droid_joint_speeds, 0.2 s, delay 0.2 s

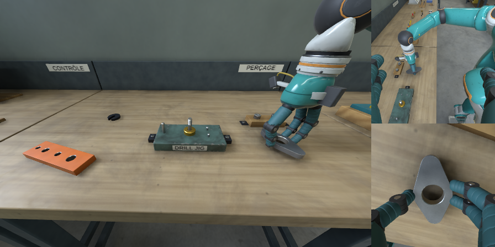R joints 63 61 -59 107 -101 88 -52, 431 -230 875, -1 1 -100, 32 -95 -1, 45, tips 0 -33 145, 12 29 146, -12 30 146. L joints 57 48 5 129 -65 80 -96, 300 73 1250, 1 -92 -39, -100 1 -5, 126, tips 0 75 145, 12 -74 147, -12 -74 147. Torso joints 485. Base. Head 0 32. Camera 198 0 1063, 85 0 -53, 0 -100 0

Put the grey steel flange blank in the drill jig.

[0.45, -0.46, -0.04, -0.13, 0.14, 0.27, -0.73, 0.76, 0.000, 0.000, 0.000, 0.000, 0.000, 0.000, 0.000, 0.000, 0.000, 0.00, 0.00, 0.00, 0.00, 0.00, 0.00, 0.00, 0.00, 0.000, 0.000, 0.000, 0.000, 0.000, 0.000, 0.000, 0.000, 0.000, 0.000, 0.000, 0.000, 0.00, 0.00, 0.00]
